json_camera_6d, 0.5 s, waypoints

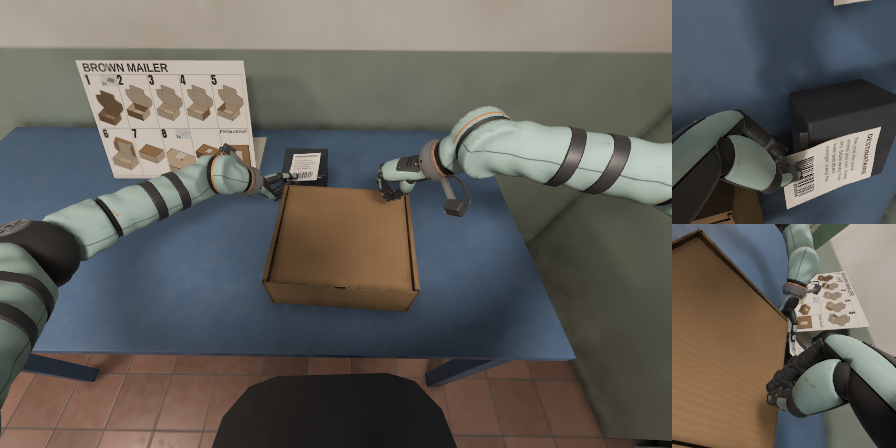R 106 -55 539, 2 44 90, -91 -37 19, 0, tips 12 35 104, 18 42 105, 3 41 105. L -106 -115 708, 79 -43 44, 4 -67 -74, 0, tips 13 -34 104, 16 -42 105, 4 -43 105. Base. Head -2 49. Camera 592, 0 -58 -81
{"right": {"position": [0.106, -0.055, 0.539], "rotation": [-0.414, 0.822, -0.392, -0.910, -0.366, 0.193], "gripper": 0.000, "thumb": [0.012, 0.035, 0.104], "index": [0.018, 0.042, 0.105], "middle": [0.003, 0.041, 0.105]}, "left": {"position": [-0.106, -0.115, 0.708], "rotation": [-0.610, -0.602, 0.515, 0.044, -0.675, -0.737], "gripper": 0.000, "thumb": [0.013, -0.034, 0.104], "index": [0.016, -0.042, 0.105], "middle": [0.004, -0.043, 0.105]}, "base": [0.000, 0.000, 0.000], "head": [-0.029, 0.851]}

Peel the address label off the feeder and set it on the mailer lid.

{"right": {"position": [0.106, -0.055, 0.539], "rotation": [-0.414, 0.822, -0.392, -0.910, -0.366, 0.193], "gripper": 0.000, "thumb": [0.013, 0.037, 0.103], "index": [0.018, 0.040, 0.105], "middle": [0.003, 0.040, 0.104]}, "left": {"position": [-0.106, -0.126, 0.700], "rotation": [-0.608, -0.530, 0.591, 0.049, -0.768, -0.638], "gripper": 0.000, "thumb": [0.015, -0.047, 0.099], "index": [0.017, -0.033, 0.102], "middle": [0.004, -0.041, 0.103]}, "base": [0.000, 0.000, 0.000], "head": [-0.028, 0.849]}
